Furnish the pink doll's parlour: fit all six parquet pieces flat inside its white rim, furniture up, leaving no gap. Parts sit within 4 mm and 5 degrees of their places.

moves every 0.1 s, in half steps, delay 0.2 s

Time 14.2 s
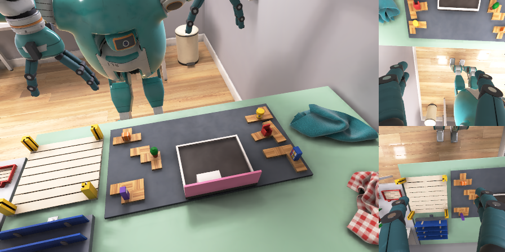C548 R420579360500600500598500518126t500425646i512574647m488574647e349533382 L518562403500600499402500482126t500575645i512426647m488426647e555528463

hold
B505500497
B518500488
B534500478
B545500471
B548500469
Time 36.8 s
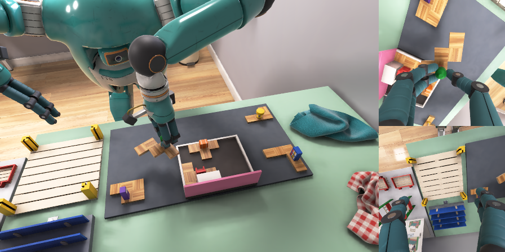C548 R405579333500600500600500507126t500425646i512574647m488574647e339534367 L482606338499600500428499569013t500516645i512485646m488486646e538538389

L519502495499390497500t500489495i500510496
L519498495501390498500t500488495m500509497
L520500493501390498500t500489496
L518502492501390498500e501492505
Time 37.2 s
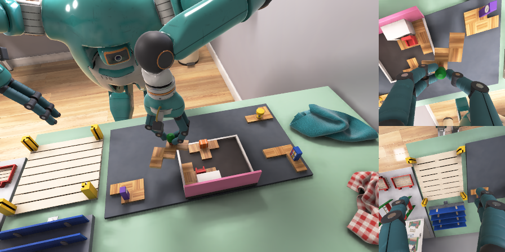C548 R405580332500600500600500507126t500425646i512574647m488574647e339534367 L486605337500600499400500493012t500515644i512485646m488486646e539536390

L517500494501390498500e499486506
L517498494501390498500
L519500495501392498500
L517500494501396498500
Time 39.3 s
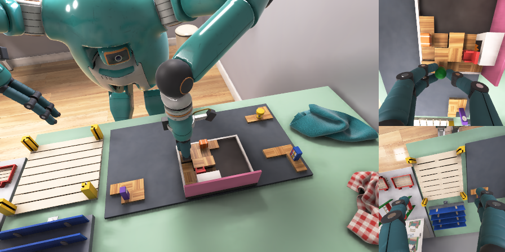C548 R405579332500600500600500507126t500425646i512574647m488574647e339534367 L494617334503600500516500401012t500515645i512485646m488486646e539537389

L497512501
L497512501
hold
hold
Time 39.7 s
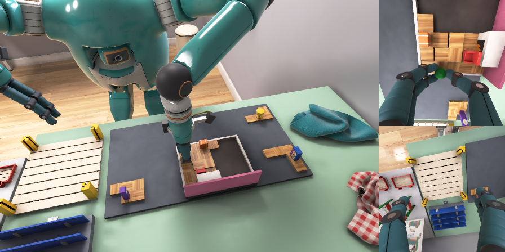C548 R405579332500600500600500507126t500425646i512574647m488574647e339534367 L494620334503600500516500401012t500515645i512485646m488486646e538538389

hold
Lt500496498i500504498m500503499
L500500500t500499500i500501500m500501500
L500498500t500501500i500499500m500499500
Lt500502500i500497500m500497500
L500498500t500504500i500496500m500496500
L500492500t500507500i500493500m500491500
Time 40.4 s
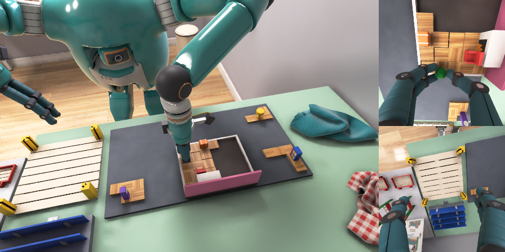C548 R405579333500600500600500507126t500425646i512574647m488574647e339534367 L494620334503600500516500401016t500517645i512483646m488485646e538538389

L500478500500502500500t500512500i500488500m500487500
L495466497i500490500
L471460481500508500500
L446462462500516500500e451482465
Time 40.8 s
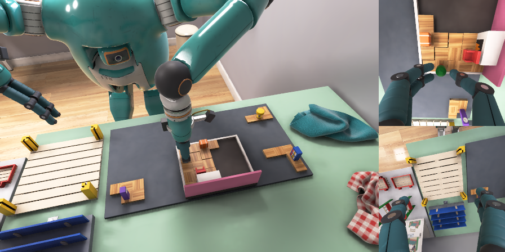C548 R405579333500600500600500507126t500425646i512574647m488574647e339534367 L494616334503600500515500401037t500528645i512473646m488473646e538537389

L415476440501526503500
L393492425501532503500
L385508418501534503500
L389514420499534502500
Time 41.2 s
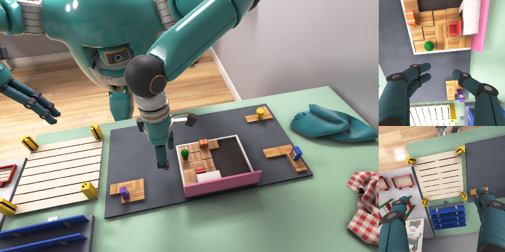C548 R405579333500600500600500507126t500425646i512574647m488574647e339534367 L477610322502600500497501400042t500530645i512471646m488471646e523536378

L411522438498528503500
L440526459499518502500
L471518479497508501500
L492506493497502501500
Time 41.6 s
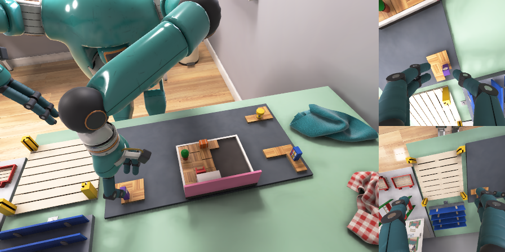C548 R405579332500600500600500507126t500425646i512574647m488574647e339534367 L457615309500600501477501403042t500530645i512471646m488471646e502545367

hold
hold
L502512497t500497500i500504500m500503500
L503524495t500489500i500512500m500511500
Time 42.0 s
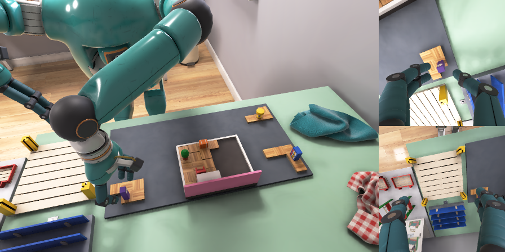C548 R405579333500600500600500507126t500425646i512574647m488574647e339534367 L456615308500600500476500403042t500530645i512471646m488471646e501545367

L502530497
L501530498t500489500i500512500m500511500
L500526500t500490500i500511500m500511500
L500520500t500498500i500502500m500502500
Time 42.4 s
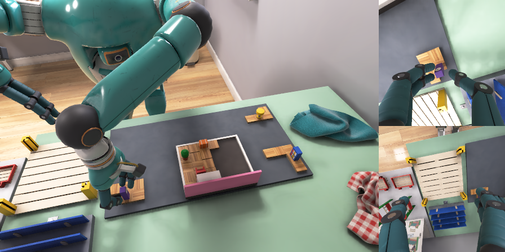C548 R405579332500600500600500507126t500425646i512574647m488574647e339534367 L457621307500600500476500403021t500519645i512482647m488481646e501548366

L499512502t500493498i500506498m500506498
Lt500488495i500509496m500509496
L500500500t500487495m500510497
Li500507498m500511497
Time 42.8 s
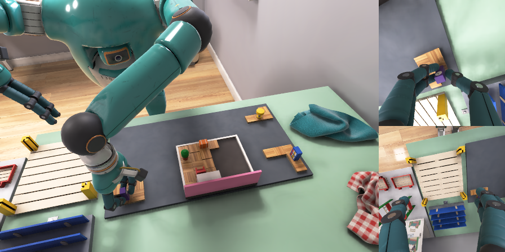C548 R405579332500600500600500507126t500425646i512574647m488574647e339534367 L457624307500600500476500403008t500513644i512490645m488486646e501550366

Lt500492497i500503500
Lt500494498i500501500m500509497
L503498502
L517482507500490500500t500493497i500502499m500510496
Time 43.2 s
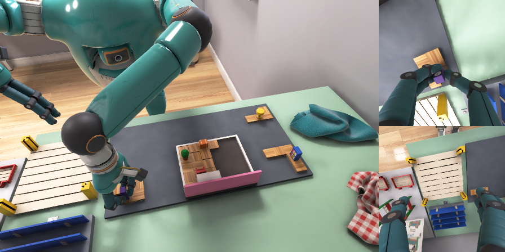C548 R405579333500600500600500507126t500425646i512574647m488574647e339534367 L457624307500600500476500403006t500512644i512492645m488486646e501550366

L539460516500478500500m500510497
Re500500500 L574440531502458501500e571446534
L602430547503442499500
L619440554503432499500t500492497m500510496
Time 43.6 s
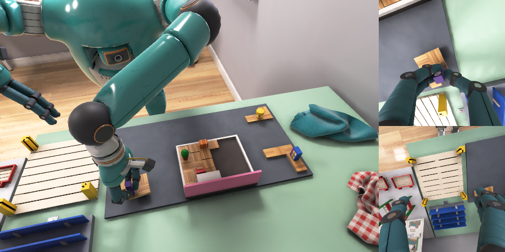C548 R405579332500600500600500507126t500425646i512574647m488574647e339534367 L466616311500600500493500400006t500512644i512492645m488486647e510543370

L627456556504426500500t500491496i500503499m500512495
L628476557505424503500t500489496i500504499m500513495
L628494557505426503500t500489495i500505498
L627502556504426500500t500491496i500503499m500512495e581496581
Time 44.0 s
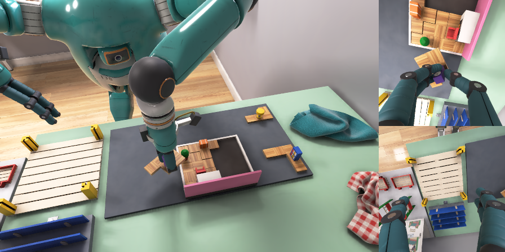C548 R405579332500600500600500507126t500425646i512574647m488574647e339534367 L492606323498600501545502411005t500512644i512493645m488486647e533535385

L625508555504428500500t500492497i500502500m500511496e571500582
L622528553503430502500t500491496i500503499m500512495e564512578
R500500500 L611548547503434502500t500493497i500501499m500511496
L583554536502450501500
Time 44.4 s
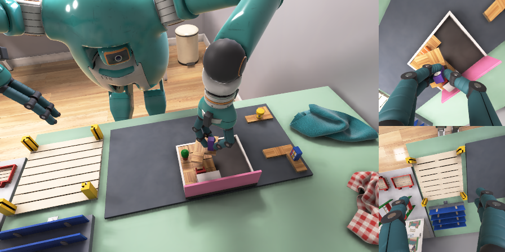C548 R405579333500600500600500507126t500425646i512574647m488574647e339534367 L520609335495600502585505448005t500512644i512493645m488486647e549536403

L552544523502470501500
L524526511503486499500
L506508501501496498500
L500500500
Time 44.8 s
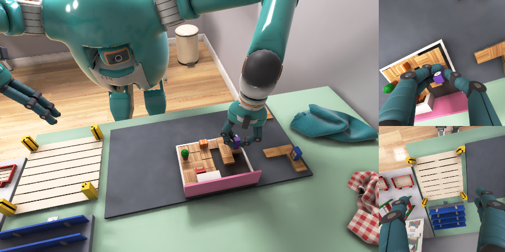C548 R405579333500600500600500507126t500425646i512574647m488574647e339534367 L533618341494600502596506472006t500512644i512492645m488486647e554539410

hold
hold
L500496500
L501492498
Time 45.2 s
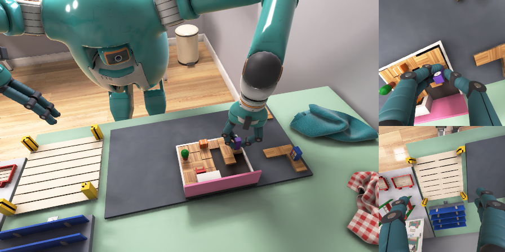C548 R405579333500600500600500507126t500425646i512574647m488574647e339534367 L533618341495600502596505472006t500512644i512492645m488486647e554539410

L501492498
L500494500
hold
hold
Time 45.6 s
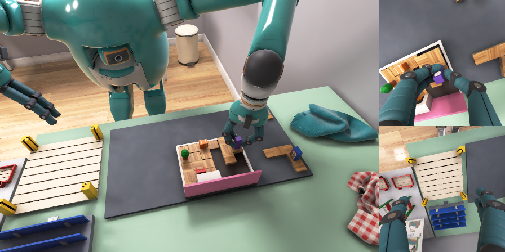C548 R405579332500600500600500507126t500425646i512574647m488574647e339534367 L533617341495600502596505472006t500512644i512492645m488486647e554539410

hold
L499500502497500501500
L500502507494500503500
L501504510492500502500
L500508507
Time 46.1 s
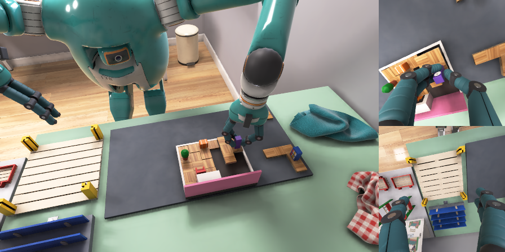C548 R405580332500600500600500507126t500425646i512574647m488574647e339534367 L533617342494600499596506472006t500512644i512492645m488486647e555539412

L499510502
L498512499
L500510500
L501510503
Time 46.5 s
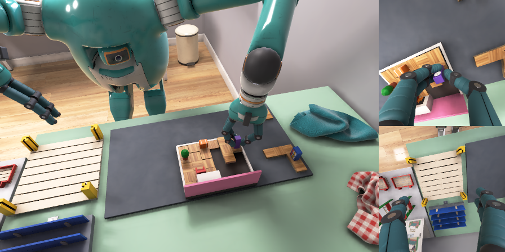C548 R405580332500600500600500507126t500425646i512574647m488574647e339534367 L533619342494600497596505472006t500512644i512492645m488486647e556540413

L501510503
Li500501500m500512495
hold
hold
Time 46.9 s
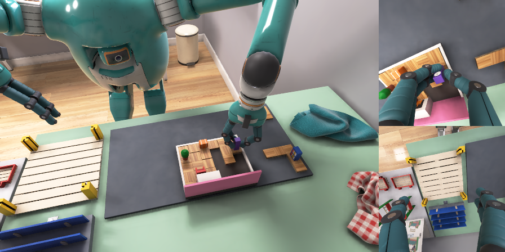C548 R405579333500600500600500507126t500425646i512574647m488574647e339534367 L533621343494600497596505472006t500512644i512492645m488486647e556540413

Lt500496498i500501500m500508497
L502498501t500499500i500501500m500502500
Lt500501500i500499500m500499500
L500498500t500502500i500497500m500497500
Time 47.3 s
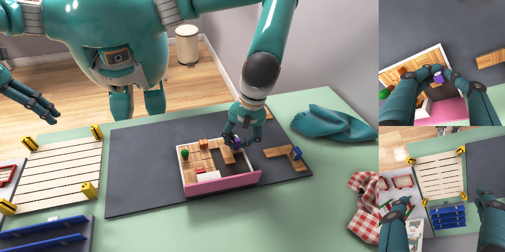C548 R405579332500600500600500507126t500425646i512574647m488574647e339534367 L533620343494600497596505472006t500513645i512492645m488486647e556540414

L500496500t500503500i500496500m500497500
L500492500t500505500i500492500m500495499
L502478501t500514500i500484501m500488499
L505462503t500517500i500481501m500486499
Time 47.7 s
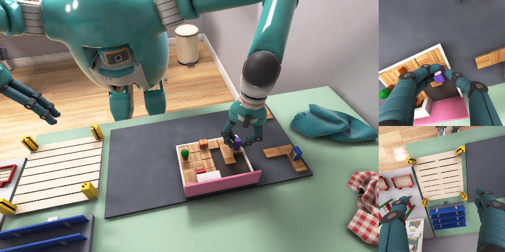C548 R405579332500600500600500507126t500425646i512574647m488574647e339534367 L533619343494600497596505472014t500516645i512488645m488482647e556540414

L515446518500494500500i500485501m500489500
L529442537501486498500t500507500
L551460568502472497500i500496500
L570490595503462495500
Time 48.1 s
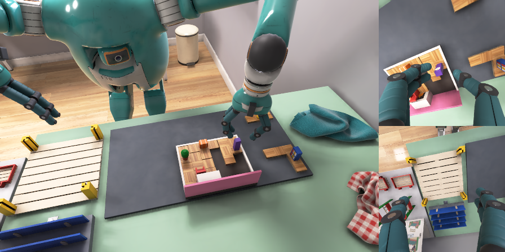C548 R405580332500600500600500507126t500425646i512574647m488574647e339534367 L537609347494600497597505477045t500532645i512470646m488469646e559539421

L578524609505458496500
L575550607505458496500
L560554585505464496500e508530583
L542546559504476498500e502524552
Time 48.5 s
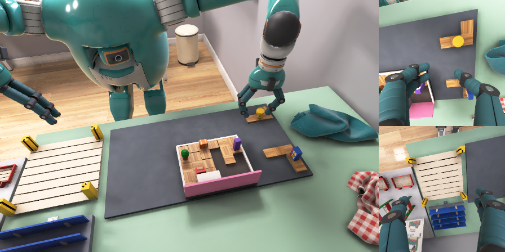C548 R405579333500600500600500507126t500425646i512574647m488574647e339534367 L553612369498600498600502507047t500533645i512468646m488469646e564546444

L521526528503488499500
hold
L500500500
hold
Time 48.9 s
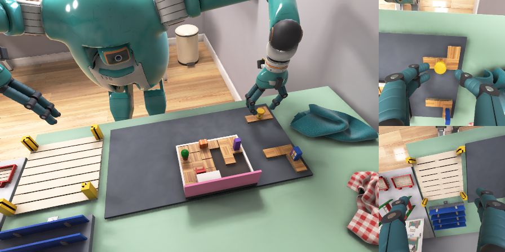C548 R405580332500600500600500507126t500425646i512574647m488574647e339534367 L558619377500600500598501519047t500533645i512468646m488469646e564549451

Lt500496500i500504500m500504500
L499508502t500489500i500512500m500512500
L499516502501502498500t500489500
L499518502t500489500i500512500m500512500
L497514501t500499500i500501500m500501500
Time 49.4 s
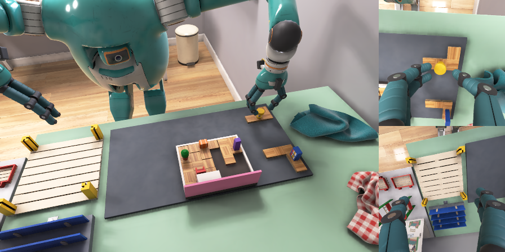C548 R405579333500600500600500507126t500425646i512574647m488574647e339534367 L558620378500600500598500518030t500524645i512477646m488477647e564549451

L500508500t500495499i500504499m500504499
Lt500496500i500505500m500504500
L500500500i500504500
Lt500501500i500499500m500499500
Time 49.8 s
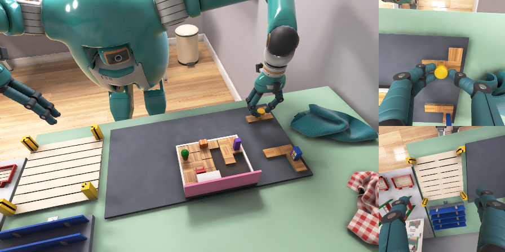C548 R405579333500600500600500507126t500425646i512574647m488574647e339534367 L558622378500600500598499518020t500519645i512482646m488482646e564548451

Lt500495497i500503498m500503498
Lt500489496i500507497m500507497
Lt500487495i500510497m500509497
hold
L498498499502502501500i500510497m500509497
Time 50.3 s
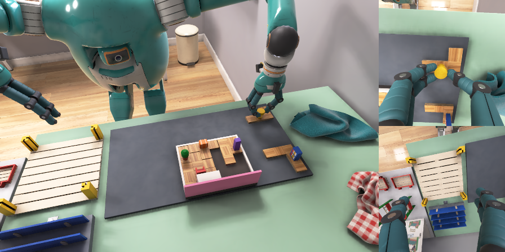C548 R405579333500600500600500507126t500425646i512574647m488574647e339534367 L558622378500600500598500518017t500517644i512483646m488484646e564548451

L489482487502514501500
L475464467500532500500
L451442440499560502500
L429424418501584503500
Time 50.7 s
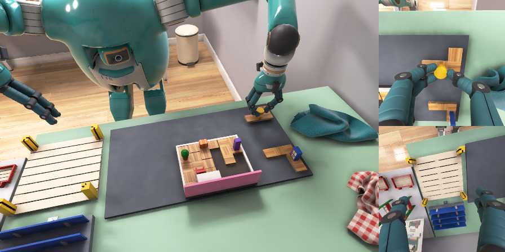C548 R405579333500600500600500507126t500425646i512574647m488574647e339534367 L555618374500600501600500506016t500517644i512483646m488484646e564547447

L417418404502598501500
L412426399502604501500e464448382
L412462397500606500500e452456378
L415504399500604500500e446474381
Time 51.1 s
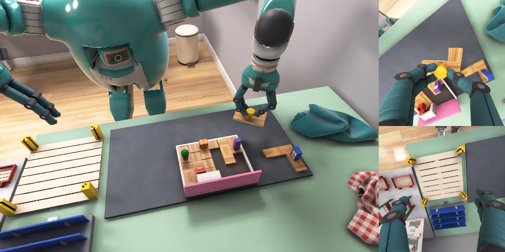C548 R405579332500600500600500507126t500425646i512574647m488574647e339534367 L538602354499600503580502440016t500517644i512483646m488484646e560538425

L425548413502590501500e448496394
L440566431499572502500e455508417
L466564460497544501500
L487548483498518499500
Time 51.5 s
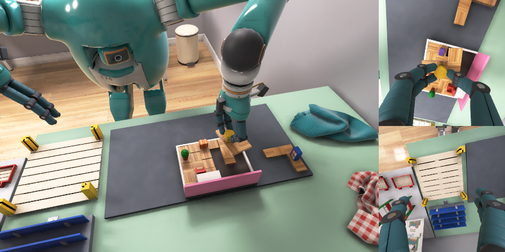C548 R405580332500600500600500507126t500425646i512574647m488574647e339534367 L522609335501600504525503403016t500517644i512483646m488484646e548536401

L498526496
L500510500499500502500
L500502500499500502500
hold
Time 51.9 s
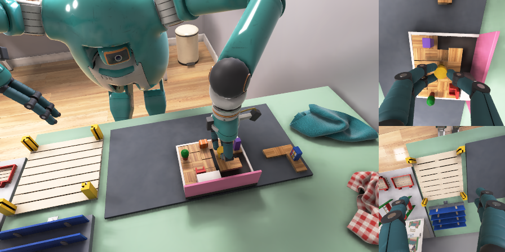C548 R405579333500600500600500507126t500425646i512574647m488574647e339534367 L520616333502600503517503401016t500517644i512483646m488484646e547538398

hold
L497500498498502499500
L494500494
L495500493
L497502494500502500500
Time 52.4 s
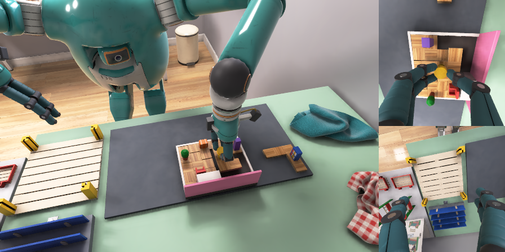C548 R405579333500600500600500507126t500425646i512574647m488574647e339534367 L519616332502600502516502401016t500517644i512483646m488484646e546538398

L498506496
L498510499
L500512500
L499512502
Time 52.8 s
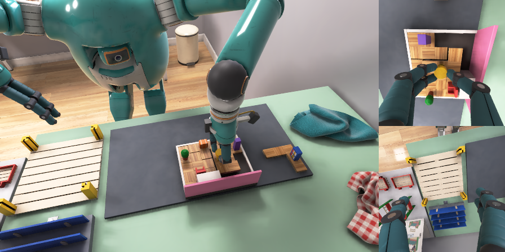C548 R405579332500600500600500507126t500425646i512574647m488574647e339534367 L518617331502600502515502401016t500517644i512483646m488484646e546539397

L499512502
L498510503
L498508503
hold
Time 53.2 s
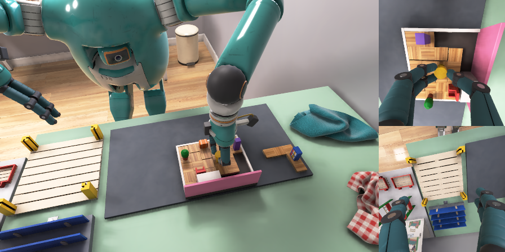C548 R405579333500600500600500507126t500425646i512574647m488574647e339534367 L518619332502600502515502401016t500517644i512483646m488484646e546539396

hold
L500500500t500492497i500507497m500506498
Lt500498499i500502499m500502499
Lt500501500i500499500m500499500
L500498500t500502500i500498500m500498500
L500496500t500503500i500497500m500497500
L501492498t500504500i500495500m500495500
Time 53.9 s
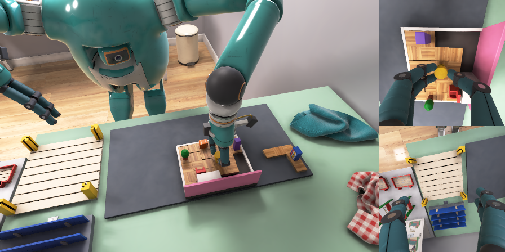C548 R405580333500600500600500507126t500425646i512574647m488574647e339534367 L518620332502600502515502401020t500519645i512481646m488483646e546539396

L505480499t500513500i500487500m500486500
L516466500499496497500t500514501i500487501m500486501
L553460500498488492500
L590462501497480485500i500495500
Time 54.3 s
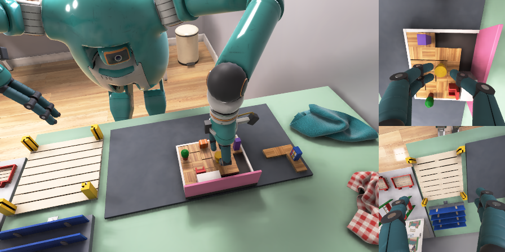C548 R405580332500600500600500507126t500425646i512574647m488574647e339534367 L520615332503600502516501401042t500530645i512471646m488471646e546538398

L616478502498474480500
L632494502499470478500m500499500e515502522
L639512503500470477500m500499500e509504512
L634520503501472478500e503508502
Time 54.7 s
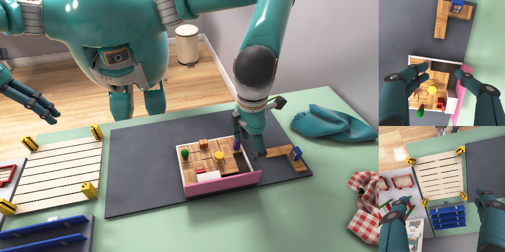C548 R405579333500600500600500507126t500425646i512574647m488574647e339534367 L544610332515599502534497406051t500535645i512466646m488467647e550538403

L608528504501478482500
L574530503500486488500
L537520500500494493500
hold
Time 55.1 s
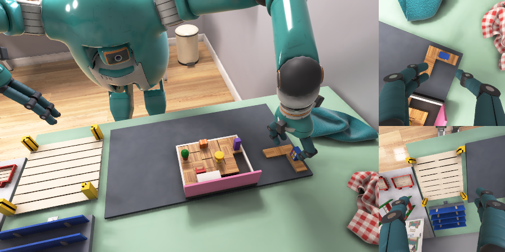C548 R405580332500600500600500507126t500425646i512574647m488574647e339534367 L568615334527596506548492413051t500535645i512466646m488466647e551541403

L500500500
hold
L500502500t500496500i500504500m500504500
L503512502t500488500i500512500m500512500
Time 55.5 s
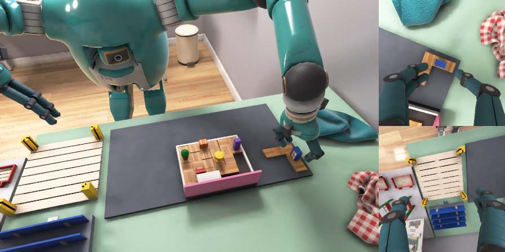C548 R405579333500600500600500507126t500425646i512574647m488574647e339534367 L569616334528596506549491413051t500535645i512466646m488466647e551541403

L507522504t500488500m500512500
L510528506t500488500i500512500m500513500
L511530504t500488500i500512500m500513500
L508526502t500495500i500505500m500504500
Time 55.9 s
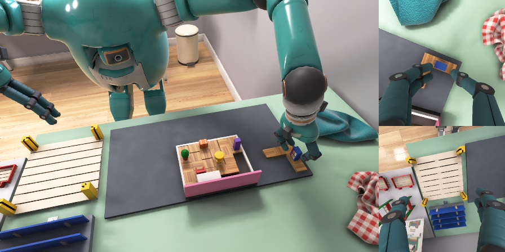C548 R405579332500600500600500507126t500425646i512574647m488574647e339534367 L570620334528596506548491413028t500523646i512477647m488478647e551542403

L504520500t500496499i500503499m500503499
Lt500492496i500506497m500505497
L502504501t500487494i500510496m500509496
hold
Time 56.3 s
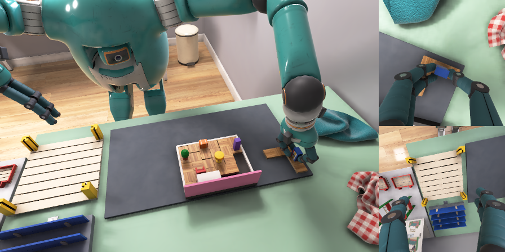C548 R405580332500600500600500507126t500425646i512574647m488574647e339534367 L572624335528596506548491413016t500517645i512481646m488485646e552544402

Li500513496m500505498
Lt500490496
hold
L500498500m500501500
L500486500
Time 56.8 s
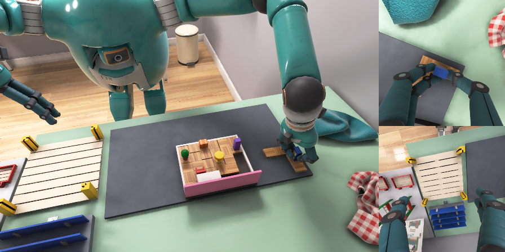C548 R405579332500600500600500507126t500425646i512574647m488574647e339534367 L572624335528596506548491413011t500515644i512481646m488493643e552544402

L497468498500504500500
L482446495500518500500
L466432492500536500500
L438426483502562501500i500515495
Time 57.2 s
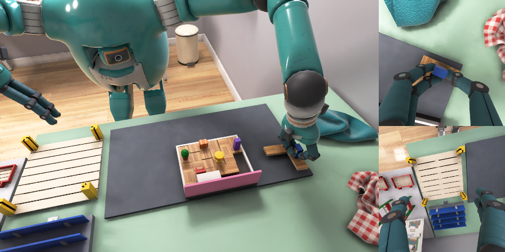C548 R405580332500600500600500507126t500425646i512574647m488574647e339534367 L570618334529596505543492410010t500514644i512480647m488494643e552542404

L414430476502586501500e499470518
L402448474503598499500e498476512
L399470472503602499500e497486505
L400488473503604499500e494492494
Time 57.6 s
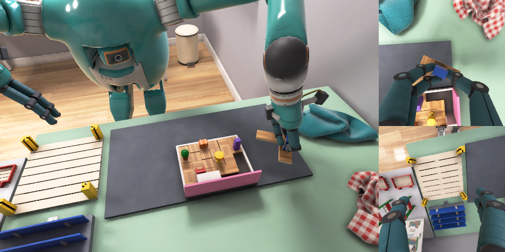C548 R405580333500600500600500507126t500425646i512574647m488574647e339534367 L553603329527596489486493401010t500514644i512480647m488494643e552536408

L403496472502602501500
L419500477502582501500
L440504484502562501500
L468516491500534500500
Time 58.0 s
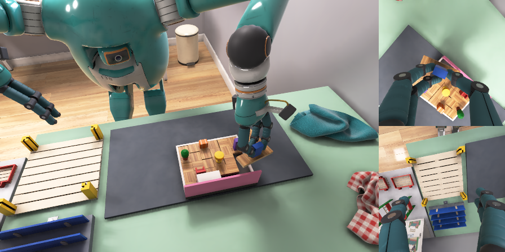C548 R405580333500600500600500507126t500425646i512574647m488574647e339534367 L533602323515596476424495435010t500514644i512480647m488494643e551535406

L489534496500514500500
L498550499
L500560500
L500554500
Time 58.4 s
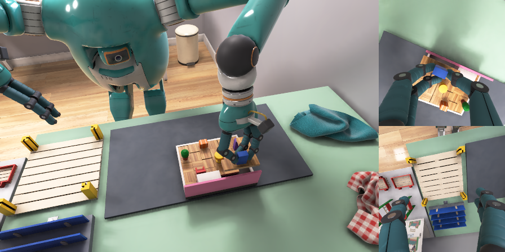C548 R405579333500600500600500507126t500425646i512574647m488574647e339534367 L528609322511596474415496448010t500514644i512480647m488494643e550537404

L500542500e498508492
L501522503e498500496
L499506502
L500500500
